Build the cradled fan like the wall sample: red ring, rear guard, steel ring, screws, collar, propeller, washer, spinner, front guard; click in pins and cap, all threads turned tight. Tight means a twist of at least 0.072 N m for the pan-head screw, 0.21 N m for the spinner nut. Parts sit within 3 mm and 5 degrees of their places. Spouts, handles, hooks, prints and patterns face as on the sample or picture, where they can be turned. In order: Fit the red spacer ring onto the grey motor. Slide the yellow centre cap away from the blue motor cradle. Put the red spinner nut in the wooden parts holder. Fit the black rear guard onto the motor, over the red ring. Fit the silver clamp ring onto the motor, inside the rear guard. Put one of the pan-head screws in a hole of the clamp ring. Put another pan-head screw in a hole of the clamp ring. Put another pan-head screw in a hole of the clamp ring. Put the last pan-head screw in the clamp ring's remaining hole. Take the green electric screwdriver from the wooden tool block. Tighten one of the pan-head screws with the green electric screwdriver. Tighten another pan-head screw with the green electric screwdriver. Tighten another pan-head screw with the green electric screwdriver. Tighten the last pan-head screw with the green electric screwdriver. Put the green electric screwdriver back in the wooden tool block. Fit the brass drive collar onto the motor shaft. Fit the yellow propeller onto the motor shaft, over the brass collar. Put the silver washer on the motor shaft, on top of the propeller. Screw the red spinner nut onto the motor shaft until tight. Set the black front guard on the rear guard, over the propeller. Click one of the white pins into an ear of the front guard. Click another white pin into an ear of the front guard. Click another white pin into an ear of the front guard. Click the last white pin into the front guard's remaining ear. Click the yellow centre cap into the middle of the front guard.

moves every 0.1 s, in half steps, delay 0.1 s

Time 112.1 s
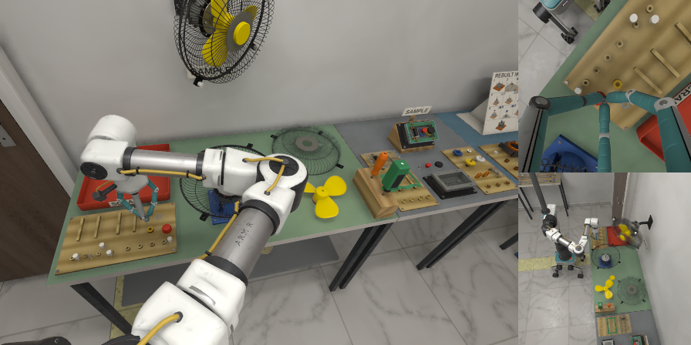C546 R424674362499600500458500591006t500490699i508505699m492504700e514604336

R614434543500502498500
R623460545
R630480547500502500500e578488441
R630502547500502500500
R630516549
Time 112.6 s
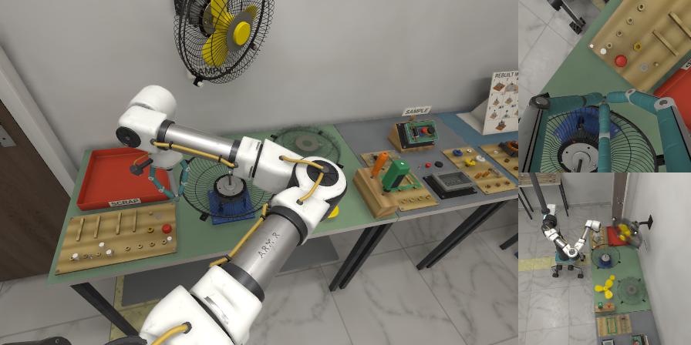C546 R449660372500600500459500591006t500490699i508505699m492504700e528599327

R628532548501502498500
R625542546501502498500
R616544542
R605542537
R584536530502502500500
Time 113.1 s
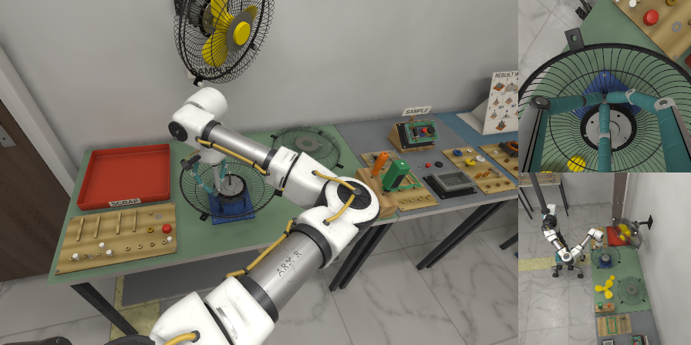C546 R474666382500600500460500592006t500490699i508505699m492504700e539601317

R564528523e516504481
R540516512
hold
R506500500
hold
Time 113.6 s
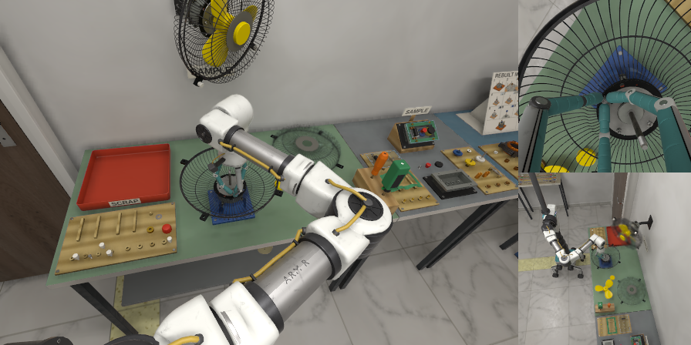C546 R487672386500600500461500592006t500490699i508505699m492504700e543602313

hold
hold
R495500514t500504498i495498498m504497498
R492502527m505497498
R492504527
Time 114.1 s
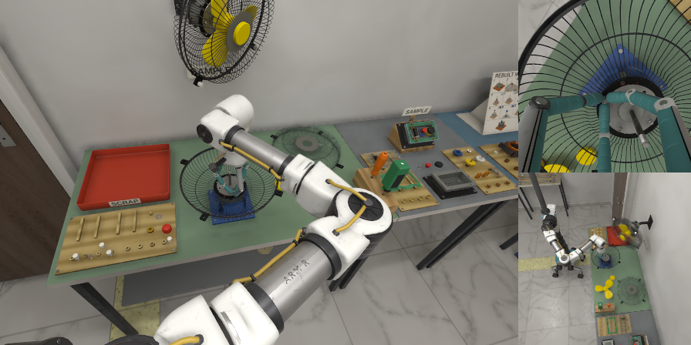C546 R487672387500600501461499592006t500491699i508505699m492504700e543602313

R492504517t500503499i495497498
R495504505
R498506499
R498508499
R498508499
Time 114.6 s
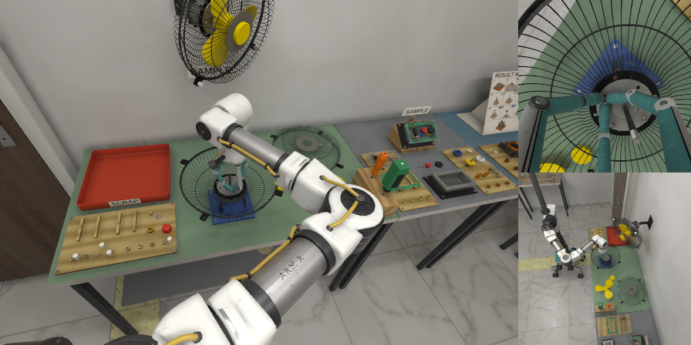C546 R486673391500600501461499592005t500491698i508505699m492504699e541603316

hold
hold
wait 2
R499500496
R499504496
hold
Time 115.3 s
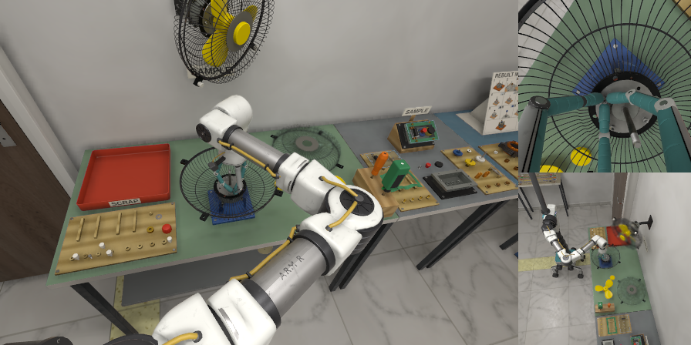C546 R486674391500600501461499592005t500491698i508505699m492504699e541603316

Ri496496498
hold
hold
Rt500502500i497498499m503499499
Rt500499500i500501500m500499500
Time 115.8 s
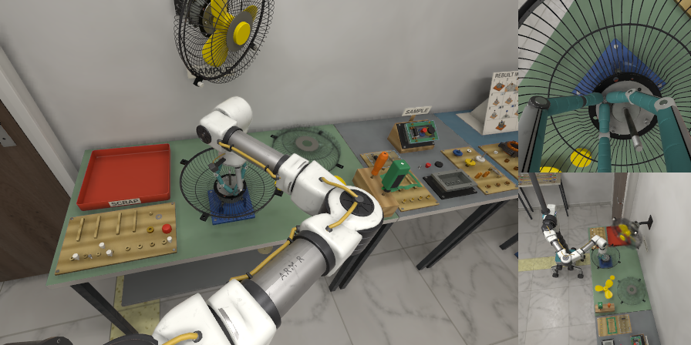C546 R486675391500600501461499592005t500491699i508504699m493504699e541603315

Ri501501500m499500500
Rt500499500i501501500m498501500
Rt500498500i502501500m498502500
Rt500497500i502501500m498502500
Ri503502500m496502500
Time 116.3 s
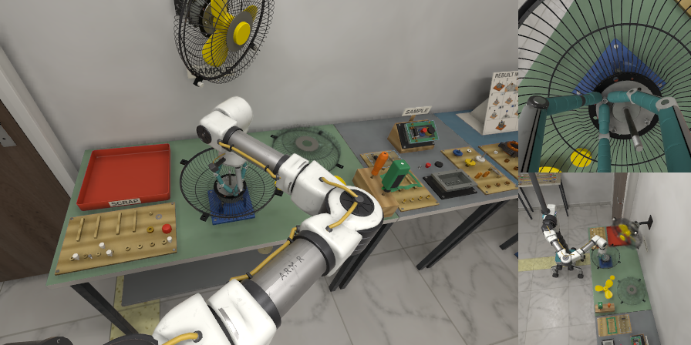C546 R486675391500600501461499592010t500489699i510506699m490505699e541603315

Rt500498500m497502500
hold
Rt500499501
R498492499
R498482499
R498468499
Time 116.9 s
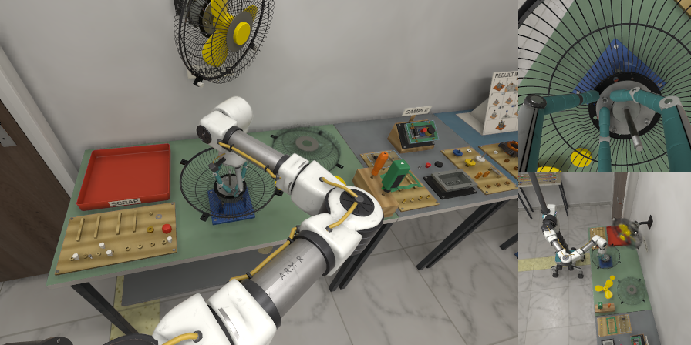C546 R486675391500600501461499592017t500485699i513508700m487508700e541603315

R498456499
R497458497
R497470497
hold
R500492498
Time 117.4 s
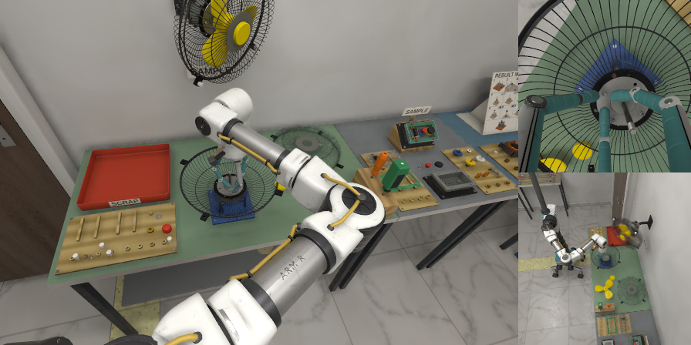C546 R486669391500600501461499592017t500485700i513508700m487508700e541601316

hold
hold
hold
R476486488500508498500
R450476476500514498500
R418466463500524500500
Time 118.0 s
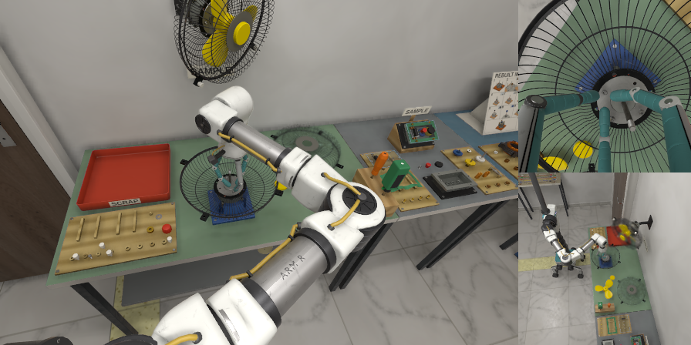C546 R486668390500600500462500592017t500485700i513508700m487508700e541601316

R399462452500528500500e477486524
R385464445500534500500e471486530
R375470441500536500500e464488536
R371482438498538500500e459494540
R368494437498538500500
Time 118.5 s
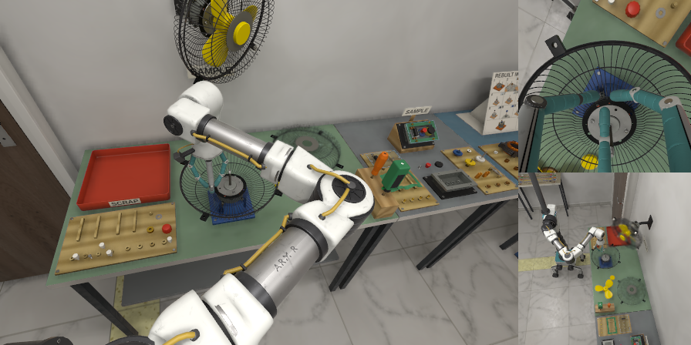C546 R467662382500600501480499598017t500485700i513508700m487508700e535599321

R371506438498538500500
R371516438500538500500
R373530440500538500500
R373538440500536502500
R375546441500536502500
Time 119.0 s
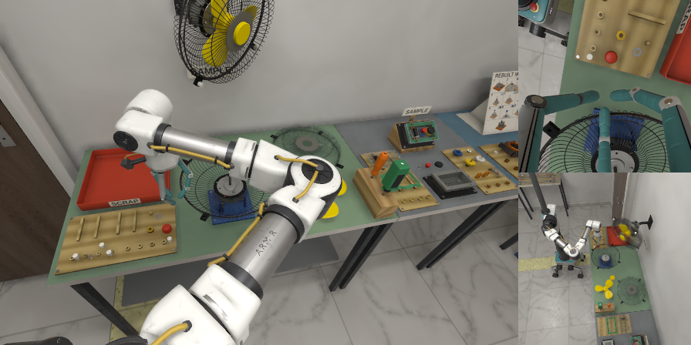C546 R442663370501600500506500600017t500485700i513508700m487508700e523600331

R377552441500536502500e424530540
R378554443500538500500e417528540
R380556442500538500500
R380556442500538500500
R380556442500538502500
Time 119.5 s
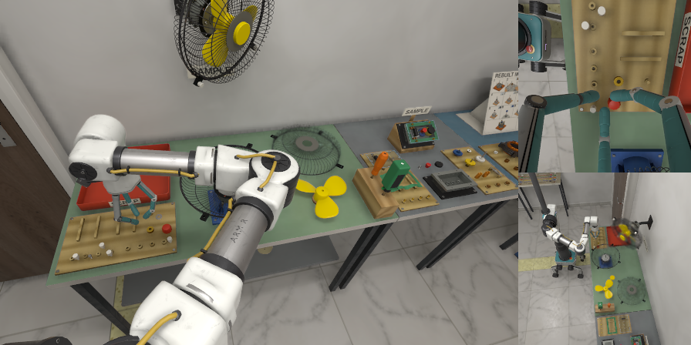C546 R418674359501600500530500595017t500485700i513508700m487508700e506606340

R380554442500536502500
R380554444500536502500
R390550448500534502500
R401546451500530500500
R419536459500524500500
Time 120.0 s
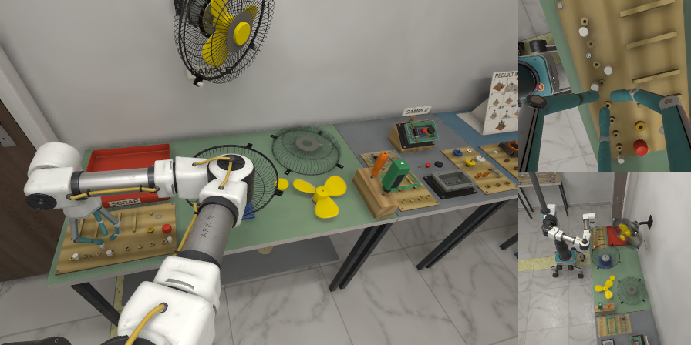C546 R397684350500600500551500586017t500485700i513508700m487508700e486614345

R436528469500520502500
R460516479
R479510489
hold
hold
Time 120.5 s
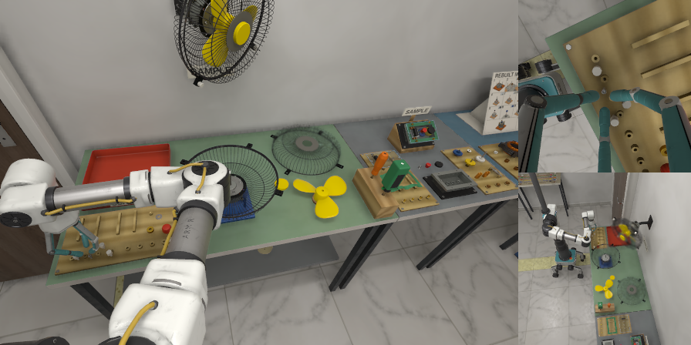C546 R383691343500600499563501577017t500485700i513508700m487508700e475620345

hold
R499516496e500502498
R499534496
R499546496
R500542498
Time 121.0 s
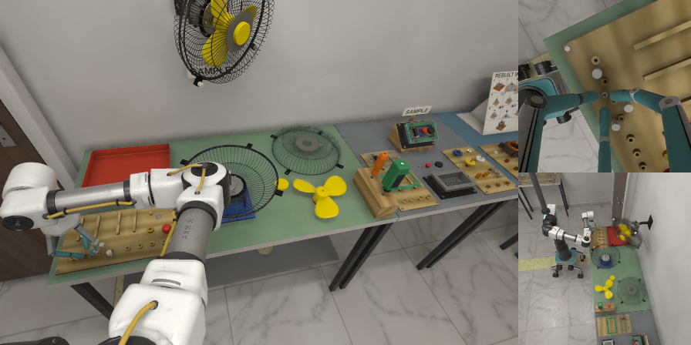C546 R382694343500600500564501577017t500485700i513508700m487508700e474620345

R500530498
R498514499
hold
hold
hold
Rt500506500i496497500m504497500
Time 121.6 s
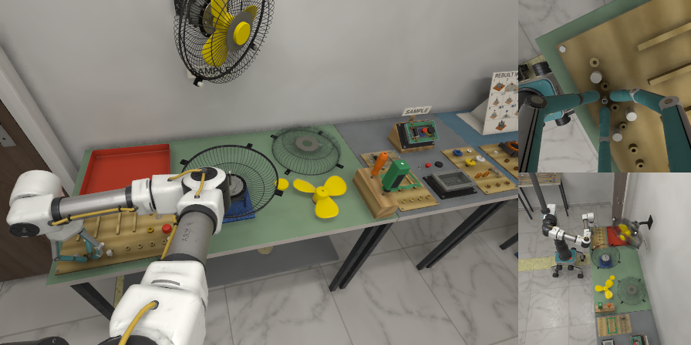C546 R382699343499600500564501577017t500485700i513508700m487508700e474623344

hold
Rt500506500i496497500m505497500
Rt500506500i496498500m505498500
Rt500501500i499500500m501500500
Rt500503498i495497498m505497498
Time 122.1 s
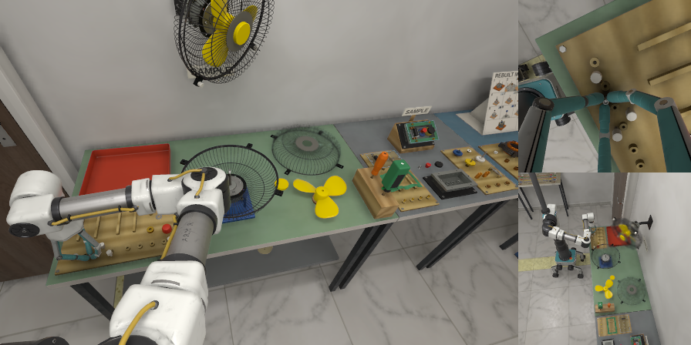C546 R382699343499600500564501577006t500493700i509505700m491505700e474623344

R500490498
R502474500
R514456507500502498500i495498498
R531442517500506498500
R554434532500510500500
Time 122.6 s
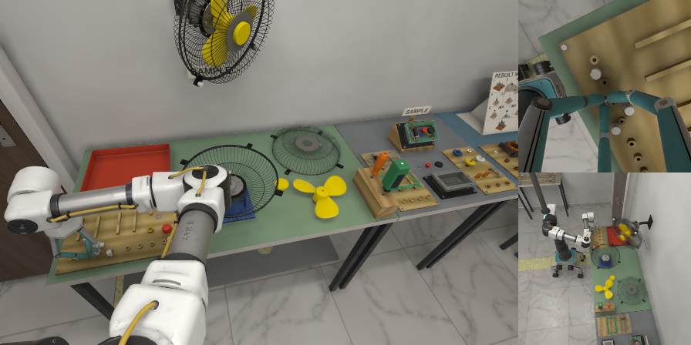C546 R383695343500600499564501577005t500493699i509505700m491505700e475622344

R577430544500512500500
R595428554500516500500e594452494
R606428559500516498500
R609428561500518498500
R609426563500518498500
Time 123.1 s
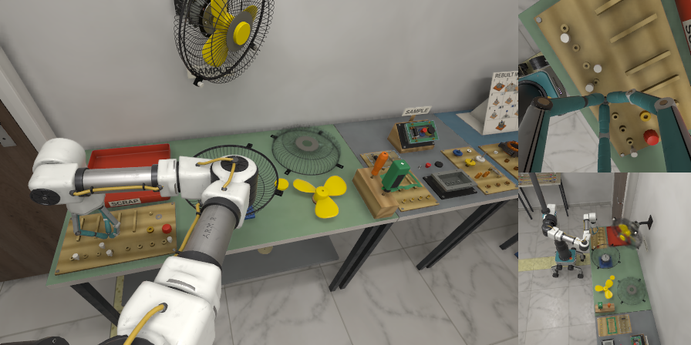C546 R400681353500600500571501571005t500493699i509505700m491504700e490614344

R609428561500518500500
R609426563500518500500
R611428562500518498500
R612430564501518498500
R613438564501518498500e577464464
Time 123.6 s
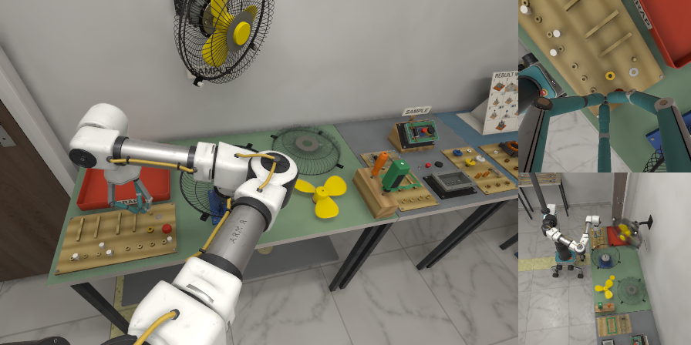C546 R420669365499600499578501562005t500493699i509505700m491504700e508606339

R616448565502518500500e571468463
R621462568500518498500m505499498e567476462
R623480569500518498500e562488461
R623498569500518498500e555500463
R621520568502518500500e554506461
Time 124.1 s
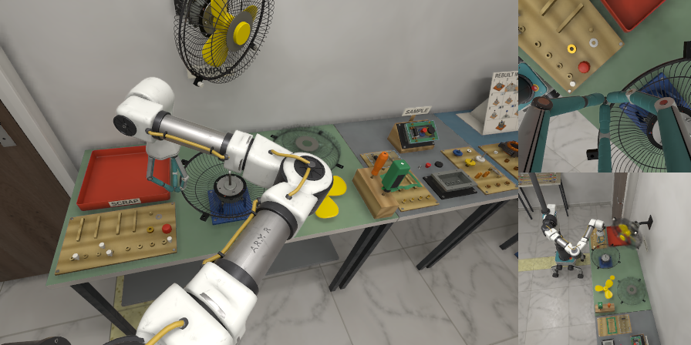C546 R446660380500600499586500551005t500493699i509505700m492505700e522600332

R613536562502518500500e545514466
R599550555502516500500
R580552545500514498500
R561548536500510500500
R541536523502508500500
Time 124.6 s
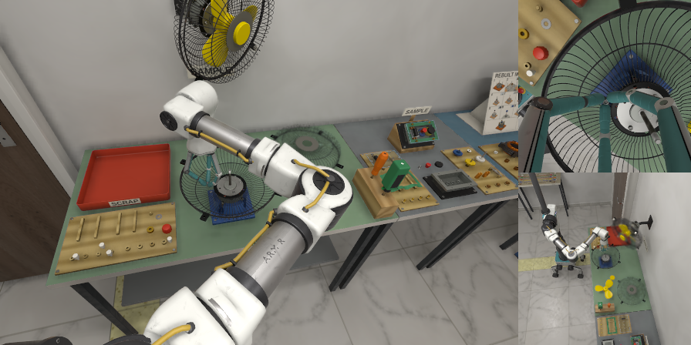C546 R466668392500600499591501541005t500493699i509505700m492505700e530602326

R524520512502504500500
hold
hold
hold
Rt500502500m505497498
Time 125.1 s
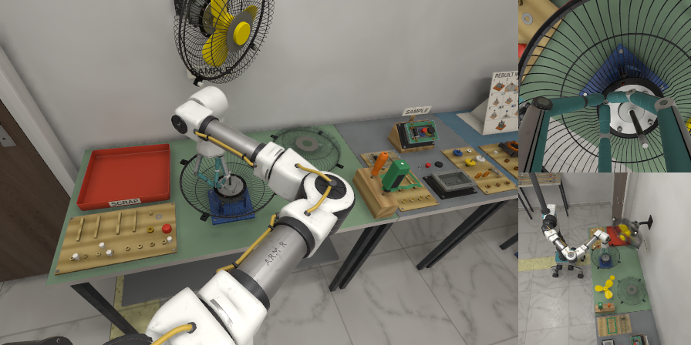C546 R471672394500600500592500539005t500493699i509505700m492505700e531604325

hold
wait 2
R497496497
hold
hold
R511498501t500504499i494497498m506497498
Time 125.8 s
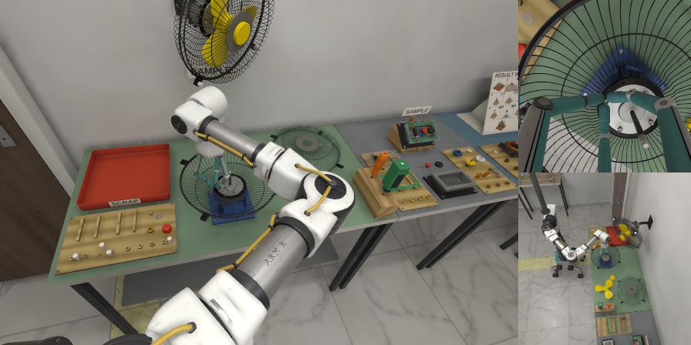C546 R471671394500600500592500539005t500492700i509505700m492505699e531604325

R521502503i493497497
R523504502m507497497
R515506500
R504504499i494497498
R500506500
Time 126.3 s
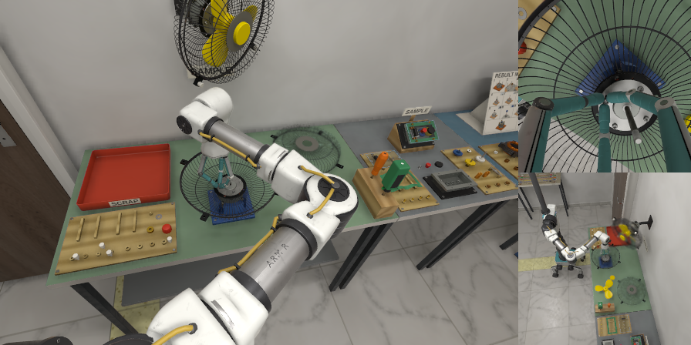C546 R474673395500600500592500539005t500493700i508505699m492504699e532605324

R500506498
R500508498
hold
hold
hold
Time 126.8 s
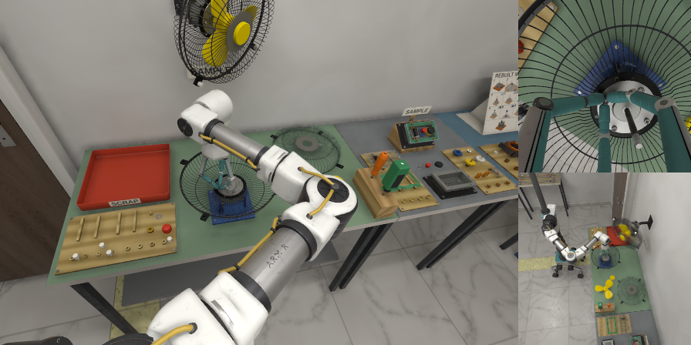C546 R474674395500600500592500539005t500493700i509505699m492504699e532605323

hold
R498500499
R498502499
hold
R497502497
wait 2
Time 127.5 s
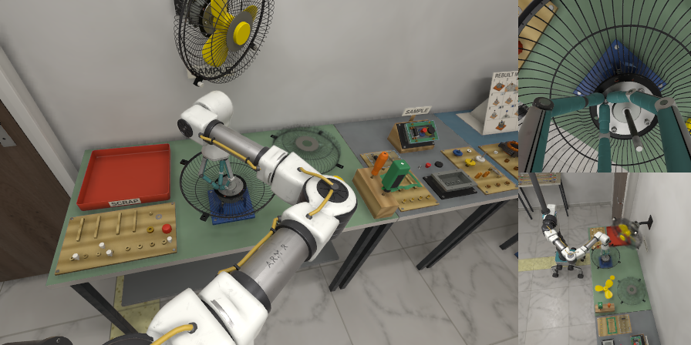C546 R474675395500600500592500539005t500493700i509505699m492504699e532606324

Rt500504498m506498498
hold
Rt500503499i495497498m504498499
Rt500501500i498499499m501499499
Rt500499501i501500500m499500500
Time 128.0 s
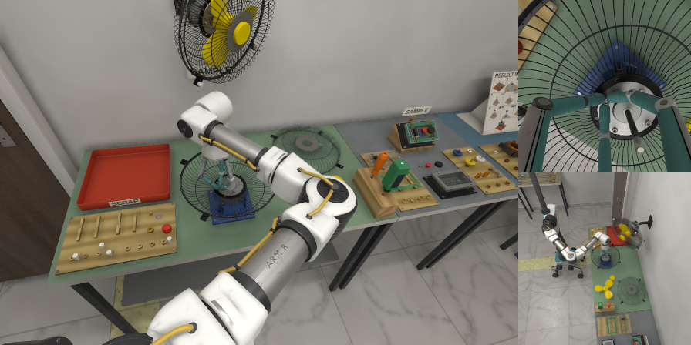C546 R474675395500600500592500539005t500493699i509505699m492505699e532606323

Rt500498500i501501500
Rt500498500i502501500m499501500
Rt500497500i502501500m498501500
Rt500493500i504503500m495503500
Ri502502500m497502500
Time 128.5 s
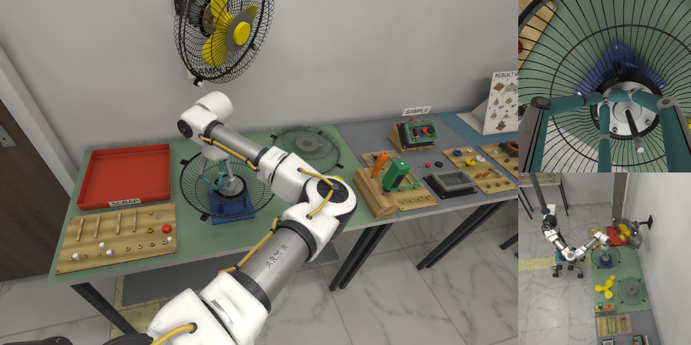C546 R474675395500600500592500539010t500490700i511506700m490506699e532606323

Rt500497500i501501500
hold
R500494498
R500486498
R500476498
R498462499
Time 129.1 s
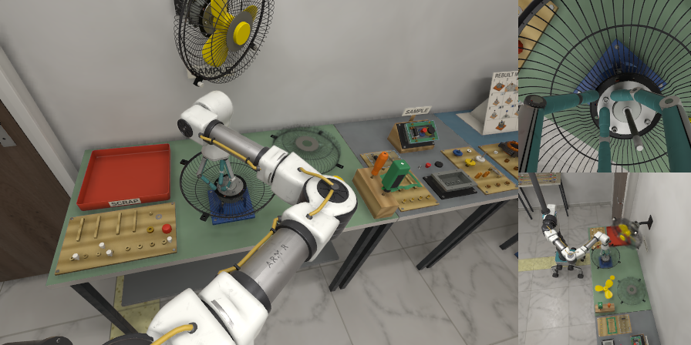C546 R474674395500600500592500539018t500484700i514508700m487508699e532606323

R498454499
R498462499
R497476497
hold
hold
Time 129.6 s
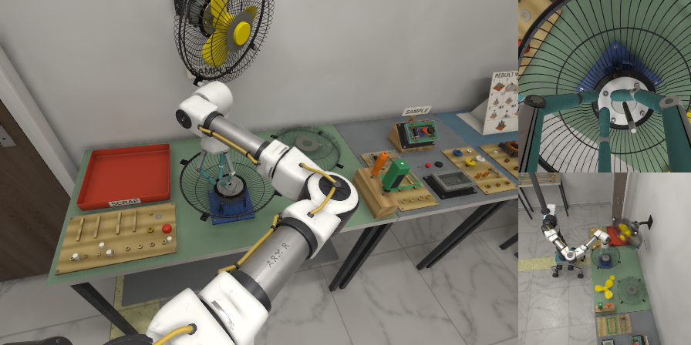C546 R474668395500600500592500539018t500484700i514508700m487508699e532603324

hold
Rm499500500
Rt500489503i510505503m490506503
Rt500463506i532518507m467519507
Rt500442503i554531503m446531503
Rt500438496i555532496m446532496
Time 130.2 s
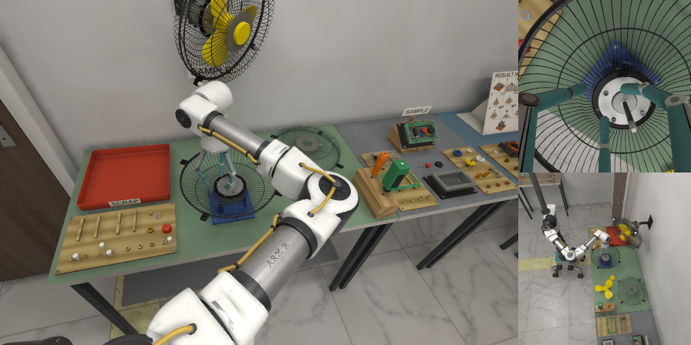C546 R474668395500600500592500539075t500455706i537521706m462522706e532603324

Rt500460493i535520493m465520493
Ri515509495
hold
hold
R526490495500506500500t500504500i498499500m502499500
R554482494500512500500t500509500i493496500m507496500
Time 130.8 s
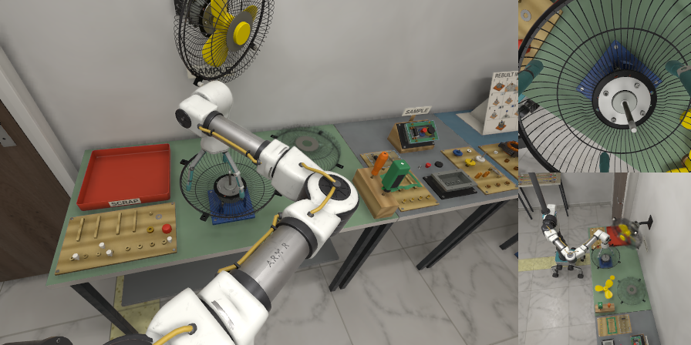C546 R474668395500600500592500539175t500403699i583548700m417548700e532603324

R589474492500520500500t500513500i490494500m510494500e543484460
R609468490500524500500t500512500i490494500m510495500
R624464491500526500500t500512500i490494500m510495500
R632462491500528500500t500512500i490494500m510495500
R636462490500528498500t500512500i491495500m509494500
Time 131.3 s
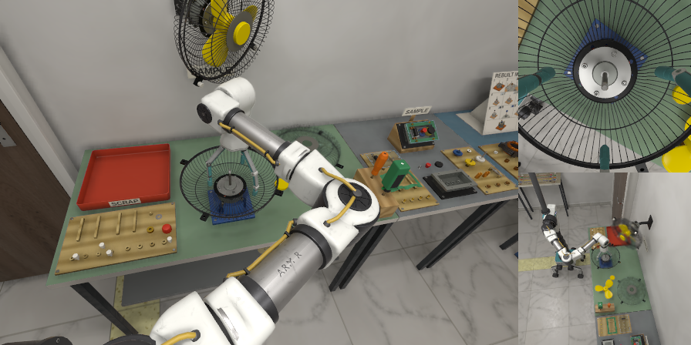C546 R490664394500600500596501528145t500422699i569540700m431540700e540601317

R638460489501530498500t500512500i490495500m509494500
R637460487500530498500t500512500i490494500m510494500
R637460487500530500500t500512500i490494500m510494500e532482457
R637460487500530500500t500512500i490494500m510494500
R638460489500530498500t500512500i490494500m510494500
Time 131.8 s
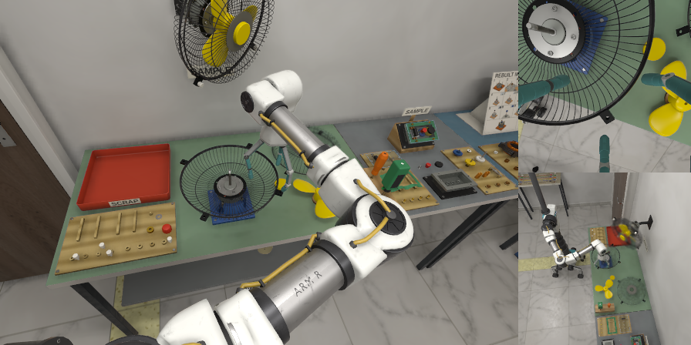C546 R518657392499600500600501508106t500443699i552530700m447530700e548598306

R637460487501528498500t500505500i490494500m510494500
R636460490501528498500t500503500i496498500m504498500
R637460487501530498500
R637462487500530498500t500507499i494496499m506497499
R637462487500530500500t500501500i498499500m502499500e500484500
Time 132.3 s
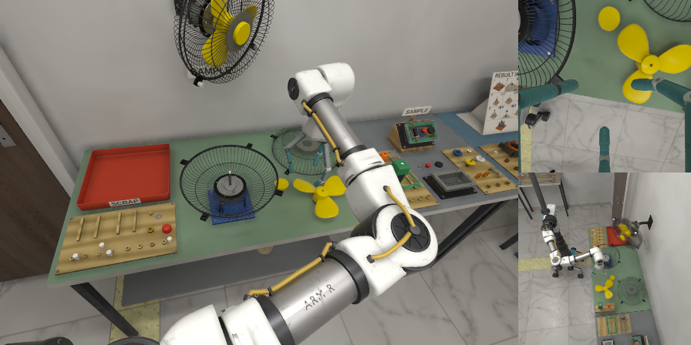C546 R545650391500600500599500488082t500454699i541524700m458524700e552596300

R633462488500528500500
R625462488500526498500
R611466490501524498500
R591472491500520498500
R570478492501516498500
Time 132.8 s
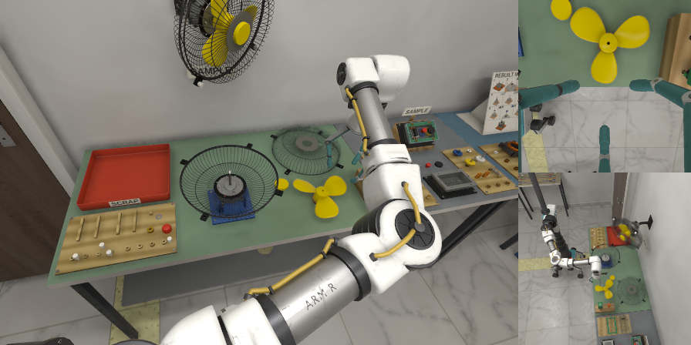C546 R572643389499600500595501469077t500455699i539523700m461523700e551592301

R542484493
hold
R505494495500502498500
R499496496
hold
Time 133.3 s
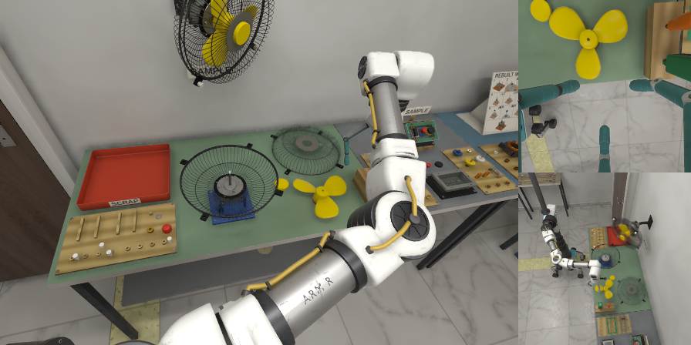C546 R581640388500600500593500463077t500455699i539523700m461523700e550591303

hold
B500499500
B502493500
B505482500
B509468500
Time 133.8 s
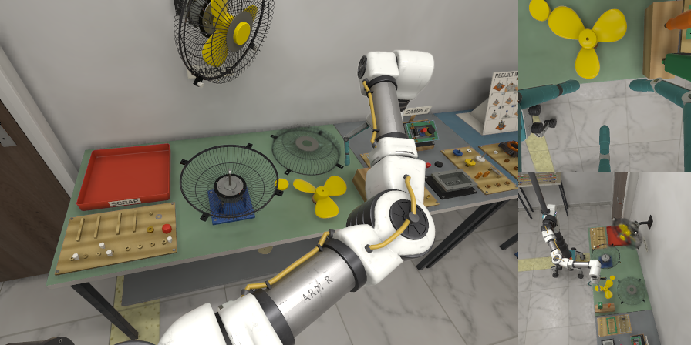C546 R581640388500600500593500462077t500455699i539523700m461523700e551591304

B512457501
B515450501
B516447500
B515449500
B513455501
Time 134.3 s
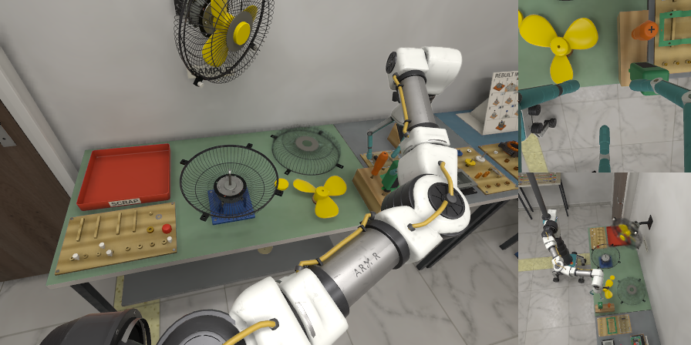C546 R604641397500600499593500463077t500455699i539523700m461523700e572591313

B511464501
B508476500
B504489500
hold
hold
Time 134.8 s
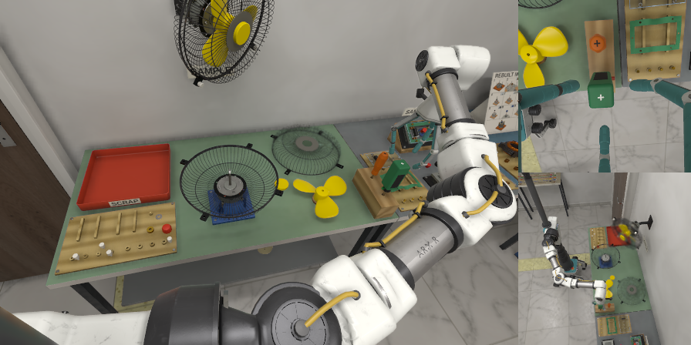C546 R621641404500600499593500463077t500455699i539523700m461523700e589591319

hold
hold
hold
hold
hold
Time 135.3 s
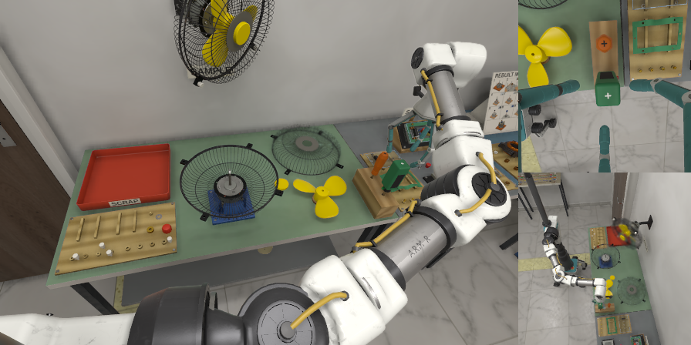C546 R618640404500600500593499463077t500455699i539523700m461523700e588591319

hold
hold
hold
hold
hold
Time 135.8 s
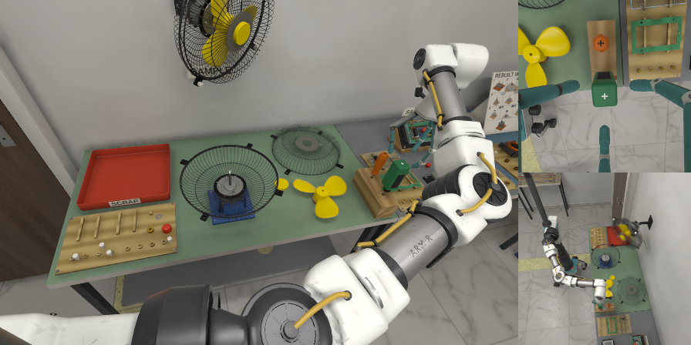C546 R620640404500600499593500463077t500455699i539523700m461523700e588591319

R498526490500494500500
R498558486502488500500
R500596485
R501618489
R499634494
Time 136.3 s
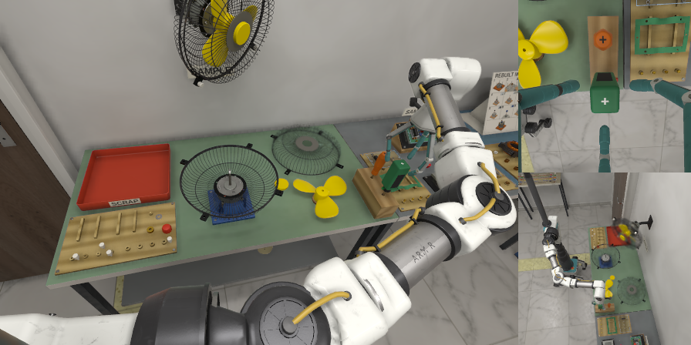C546 R620650403500600500594500467077t500455699i539523700m461523700e590594316

R497640497
R497632497
R497618495e497534505
R497594495e496524507
R497570497
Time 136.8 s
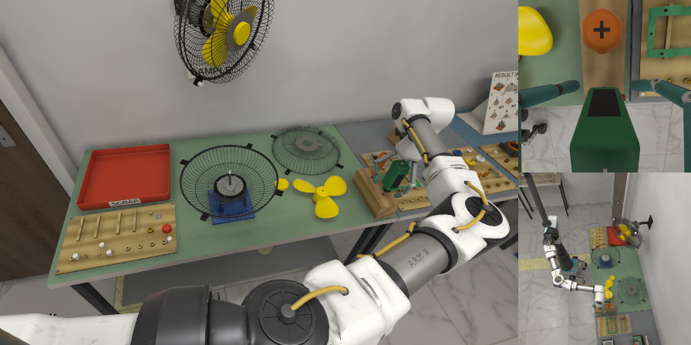C546 R620676403500600500595500468077t500455699i539523700m461523700e592602313

R497542497
hold
hold
hold
hold
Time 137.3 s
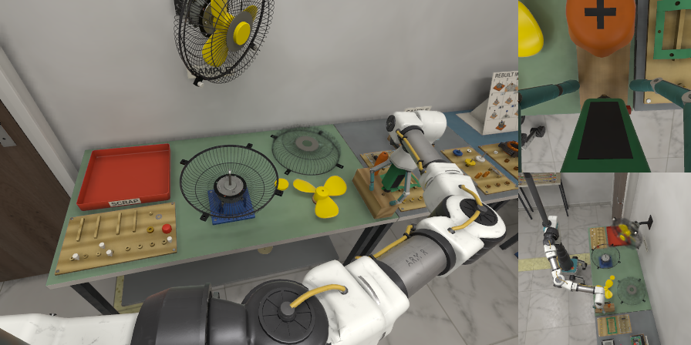C546 R620684403500600500595500468078t500455699i539523700m461523700e592604313

Rt500503500i498498499m503499500
Rt500505494i496497493m504497494
Rt500505492i496497492m504497493
Rt500505487i496498487m504497487
Rt500505487i496498487m504498487
Rt500504487i496498487m504498487
